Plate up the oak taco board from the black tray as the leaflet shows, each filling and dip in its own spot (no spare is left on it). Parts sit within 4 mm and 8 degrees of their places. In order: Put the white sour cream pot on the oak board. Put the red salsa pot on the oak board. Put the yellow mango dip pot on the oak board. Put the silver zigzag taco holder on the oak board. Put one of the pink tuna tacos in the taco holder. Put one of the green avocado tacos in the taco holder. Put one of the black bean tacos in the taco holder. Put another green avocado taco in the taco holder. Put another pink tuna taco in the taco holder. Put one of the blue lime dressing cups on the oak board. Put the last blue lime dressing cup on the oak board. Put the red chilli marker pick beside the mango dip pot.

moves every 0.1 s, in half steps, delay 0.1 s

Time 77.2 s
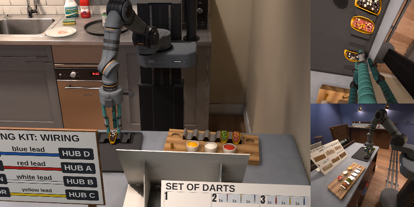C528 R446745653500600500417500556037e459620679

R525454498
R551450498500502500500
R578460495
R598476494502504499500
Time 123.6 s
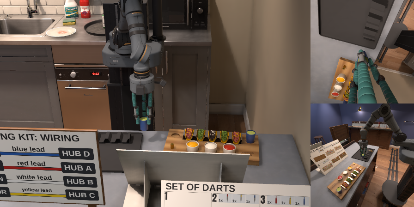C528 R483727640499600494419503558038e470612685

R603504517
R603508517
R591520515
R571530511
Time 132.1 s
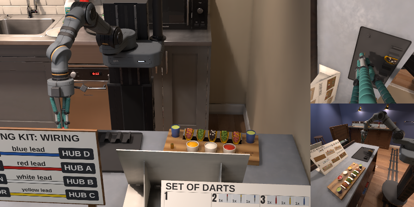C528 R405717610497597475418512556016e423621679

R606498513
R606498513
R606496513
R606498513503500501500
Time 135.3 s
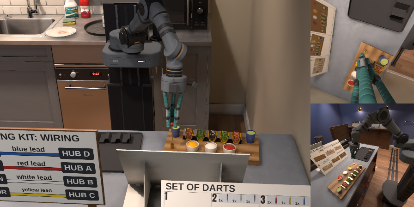C528 R509722620493597475418509557016e492620684

R500510500
R500510500
R500510500
R500512500
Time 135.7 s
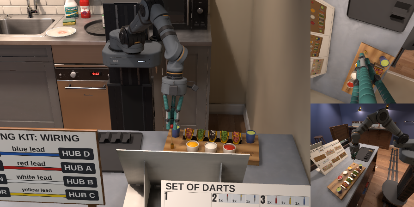C528 R509725620492597475418508557016e493621683

R500512500
R500510500
R500510500
R500510500
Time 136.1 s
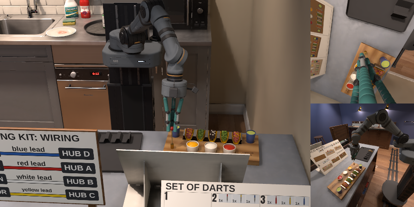C528 R509727620492597475418508557016e493622682

R500512500
R500512500
R500510500
R500506500
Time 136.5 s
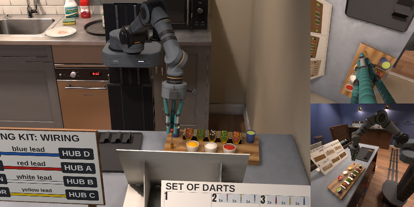C528 R509729620492597475418508557016e494623681

hold
hold
R500500500500500500518
hold
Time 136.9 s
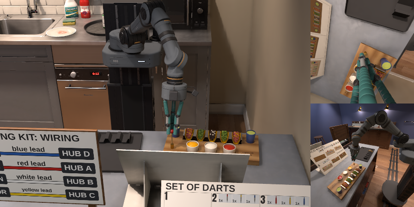C528 R509730620492597475418508557016e494623681

hold
hold
hold
hold
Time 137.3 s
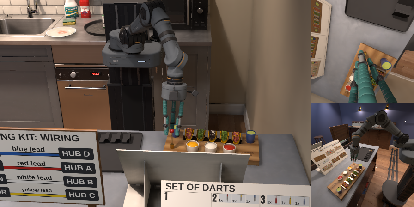C528 R509730620492597475418508557034e494623681

hold
hold
R500484500
R499466503502500499512
R488456515506500498500
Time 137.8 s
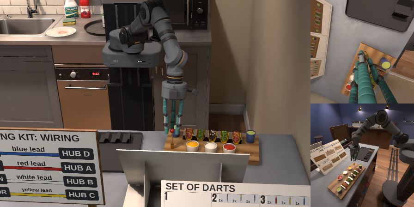C528 R509728620492597475418508557034e493623682

R473456532512500497524
R453464552516502495500
R435474568516502495525
R427478578517502496500
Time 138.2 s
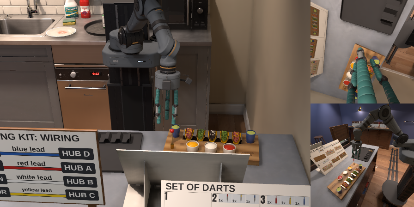C528 R502719629495598483418506558058e487616686

R428480580518500495500
R435484573518500495500
R445486562517502496500
R458490546513502499500
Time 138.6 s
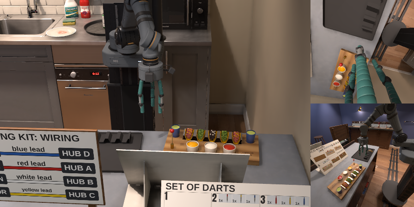C528 R488715645499600494419502558070e475606694

R472494530509500499500
R486498516
R496500505503500501500
hold
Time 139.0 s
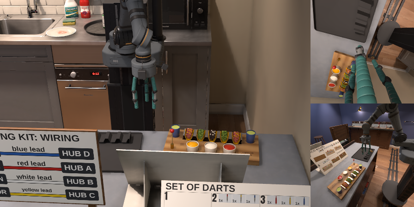C528 R483714651500600499419501558070e470604697

hold
hold
hold
hold
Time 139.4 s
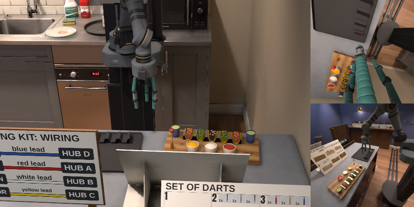C528 R483714651500600500419500558070e470604696

hold
hold
hold
hold
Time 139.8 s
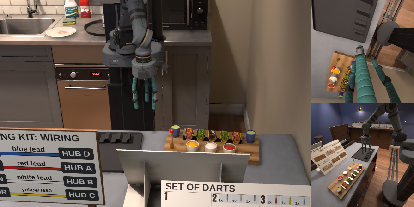C528 R483714651500600500419500558070e470604696

done
